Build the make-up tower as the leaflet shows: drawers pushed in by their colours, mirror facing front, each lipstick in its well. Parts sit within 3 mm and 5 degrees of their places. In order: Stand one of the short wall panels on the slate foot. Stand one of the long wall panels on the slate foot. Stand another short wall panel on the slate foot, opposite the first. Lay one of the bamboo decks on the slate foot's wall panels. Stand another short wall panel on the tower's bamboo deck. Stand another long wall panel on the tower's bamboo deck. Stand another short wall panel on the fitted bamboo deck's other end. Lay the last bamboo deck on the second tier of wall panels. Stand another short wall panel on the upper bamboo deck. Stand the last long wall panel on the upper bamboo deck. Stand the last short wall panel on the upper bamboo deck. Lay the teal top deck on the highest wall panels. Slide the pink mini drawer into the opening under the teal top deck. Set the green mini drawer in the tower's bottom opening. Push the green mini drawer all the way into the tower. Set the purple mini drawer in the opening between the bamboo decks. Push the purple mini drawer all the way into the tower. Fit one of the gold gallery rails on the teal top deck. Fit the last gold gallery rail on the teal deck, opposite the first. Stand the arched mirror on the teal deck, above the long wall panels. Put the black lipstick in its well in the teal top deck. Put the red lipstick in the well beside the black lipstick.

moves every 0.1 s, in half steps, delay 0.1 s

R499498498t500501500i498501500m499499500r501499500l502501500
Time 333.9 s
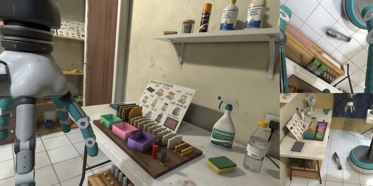C511 R463536307500600500452500588158t500410647i585472647m553573647r447573647l415472647e389404305

Rt500505501i494502501m496495501r504495501l501501499
Rt500527507i480506505m488483505r512483505l501501499
Rt500533507i480506505m488483505r512483505l503501499
Rt500533505i480506504m488483504r512483504l505501500
Rt500533500i480507502m488483502r512483502l506502500
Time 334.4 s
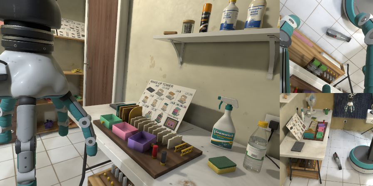C511 R463536307500600500452500588130t500431653i571477650m544561650r456561650l417473646e389404305

Rt500533497i480507501m488483501r512483501l505501501
Rt500532493i480507499m488483499r512483499
Rt500522493i480506498m488483498r512483498
Ri481506496m489484497r511484497
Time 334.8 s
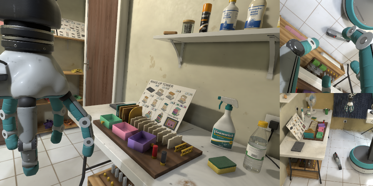C511 R463536307500600500452500588071t500472651i548484652m530541652r470541652l423475647e389404305

Ri481506495m490487497r510487497
Rt500502500i482506494m491488498r509488498
Ri482506493m492489498r508489498
Ri483506491m493490497r507490497
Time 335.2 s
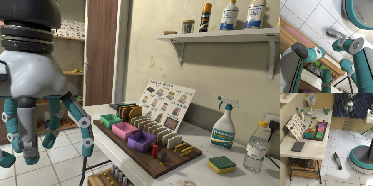C511 R463536307500600500452500588036t500483646i526491647m518525649r482525649l424475647e389404305

Ri484506491
Ri484505490
R496498498i485505489
Ri486504488
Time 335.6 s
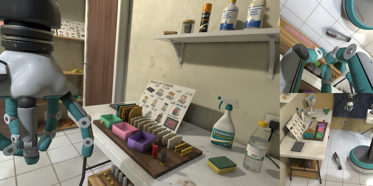C511 R463536307500600500452500588020t500484647i507498637m512515647r488515647l424475647e389404305

Ri487504487
Ri488504486
R499498498i489504485
Ri490503485 B501500500
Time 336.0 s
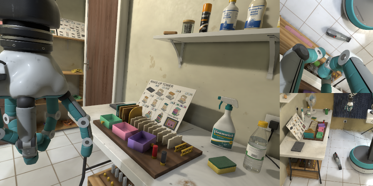C511 R463536307500600500452500588020t500484647i491503623m511515646r489515646l424475647e388404305

Ri491503485 B507501500
Ri494502487 B517503500
Ri497501490 B527504500
Ri499500492 B536506500
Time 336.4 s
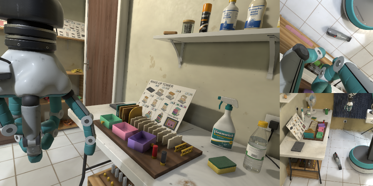C511 R465536309500600500452500588020t500484647i480507606m511515646r489515646l424475647e391404307

Ri500500494 B543507499
Ri501500494 B546507499
Ri501500494 B546507500
Ri501500496 B543507500
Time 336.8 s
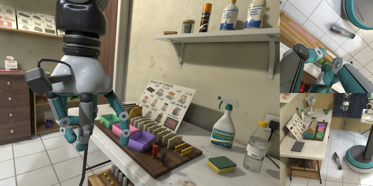C511 R480536320500600500452500588020t500484647i479507597m511515646r489515646l424475647e405404318

B537506500
B529504500
B519503500
hold
